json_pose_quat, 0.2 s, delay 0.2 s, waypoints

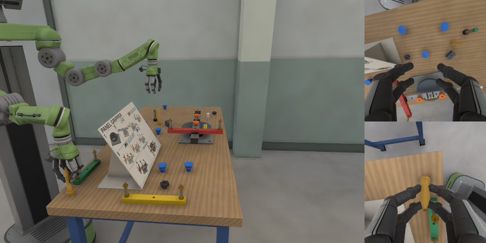R 654 -132 72, 0 0 -100, -93 -36 0, 11, tips 19 -13 147, 18 14 146, -18 7 144, -18 -6 144. L 559 525 292, 0 0 -100, -23 97 0, 48, tips 18 32 147, 18 -32 147, -18 -32 147, -18 32 147. Base. Camera 1461 -547 572, -52 79 -33, 84 54 -2
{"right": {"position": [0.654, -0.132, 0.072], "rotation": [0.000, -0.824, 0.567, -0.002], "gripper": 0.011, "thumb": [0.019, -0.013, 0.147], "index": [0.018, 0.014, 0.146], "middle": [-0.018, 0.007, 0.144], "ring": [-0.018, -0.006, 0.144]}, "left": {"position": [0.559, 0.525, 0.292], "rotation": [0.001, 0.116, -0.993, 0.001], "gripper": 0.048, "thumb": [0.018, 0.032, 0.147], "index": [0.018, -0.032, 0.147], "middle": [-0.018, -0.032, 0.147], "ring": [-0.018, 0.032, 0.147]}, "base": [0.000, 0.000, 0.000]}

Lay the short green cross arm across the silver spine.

{"right": {"position": [0.654, -0.132, 0.080], "rotation": [-0.001, -0.824, 0.567, 0.000], "gripper": 0.000, "thumb": [0.019, -0.008, 0.145], "index": [0.018, 0.006, 0.144]}, "left": {"position": [0.556, 0.519, 0.289], "rotation": [0.001, 0.115, -0.993, 0.000], "ring": [-0.018, 0.032, 0.146]}}
